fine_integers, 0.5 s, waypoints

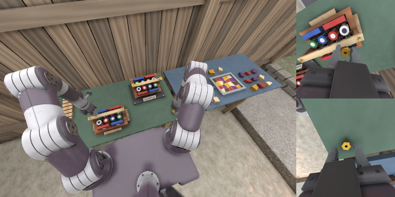R 320 -364 42, 1 0 -100, 100 -5 1, 46. L 423 255 187, 0 -1 -100, 56 83 -1, 29. Base. Camera 8 -22 902, 50 -16 -85, -31 -95 0
31976,-36386,4213,22682,21592,88,4598,42283,25502,18658,-9174,-30021,133,2876,0,0,0

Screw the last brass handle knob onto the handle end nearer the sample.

31991,-36358,4237,22679,21596,85,4598,42088,30226,17419,-4171,-31097,46,1890,0,-6,4
